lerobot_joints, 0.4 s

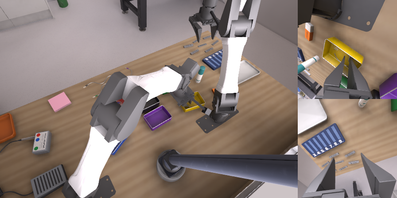R joints -27 33 59 89 91 -13, 379 -476 133, -2 -1 -100, 25 97 -1, 75. L joints 74 41 77 37 91 77, 171 -222 18, 14 -40 -91, -3 91 -41, 14. Camera -82 149 646, 48 -31 -82, -53 -85 1
{"right_j1.pos": -26.9, "right_j2.pos": 33.0, "right_j3.pos": 59.2, "right_j4.pos": 88.7, "right_j5.pos": 90.9, "right_j6.pos": -12.6, "right_grip.pos": 100, "left_j1.pos": 73.8, "left_j2.pos": 40.8, "left_j3.pos": 76.7, "left_j4.pos": 37.4, "left_j5.pos": 91.4, "left_j6.pos": 76.7, "left_grip.pos": 19}

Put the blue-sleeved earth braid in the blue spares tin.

{"right_j1.pos": -26.9, "right_j2.pos": 33.0, "right_j3.pos": 59.2, "right_j4.pos": 88.7, "right_j5.pos": 90.9, "right_j6.pos": -12.6, "right_grip.pos": 100, "left_j1.pos": 73.6, "left_j2.pos": 40.7, "left_j3.pos": 72.3, "left_j4.pos": 44.1, "left_j5.pos": 91.2, "left_j6.pos": 76.4, "left_grip.pos": 18}
